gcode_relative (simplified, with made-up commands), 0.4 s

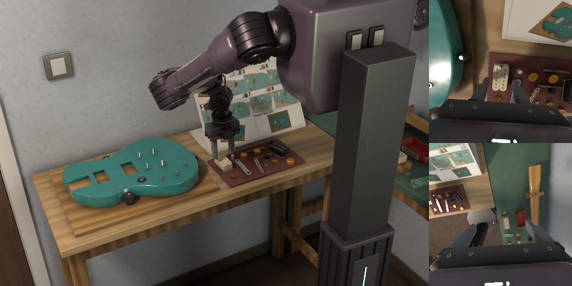R 378 -347 408, 0 0 -100, 0 -100 0, 110. L 429 164 63, 0 0 -100, 9 -100 0, 50. Base. Camera -990 733 1045, 80 -30 -52, -37 -93 -3

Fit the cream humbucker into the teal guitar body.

T2 G91 G1 X-0.7 Y0.5 Z-19.6 A0.0 B0.1 C-0.4 S50.3
